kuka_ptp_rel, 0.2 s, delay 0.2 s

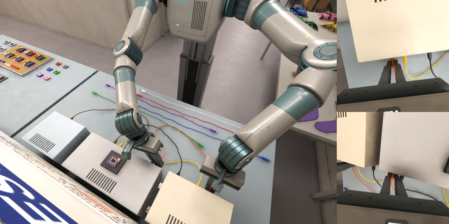R joints 69 -9 -68 35 -104 72 -144, 743 153 85, 0 39 -92, 1 -92 -39, 12. L joints 90 41 -118 73 -88 55 -146, 739 377 83, 17 0 -98, 0 -100 0, 12. Torso joints 839. Base. Camera 932 290 729, -55 -28 -78, -46 89 1

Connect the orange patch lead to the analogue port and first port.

R: PTP_REL {A1 2.56, A2 -5.84, A3 2.29, A4 -14.72, A5 1.35, A6 -1.33, A7 -8.75}
R: GRIP(0.5)
L: PTP_REL {A1 -0.83, A2 -1.43, A3 0.79, A4 -3.45, A5 1.34, A6 0.45, A7 -2.32}
L: GRIP(0.4)
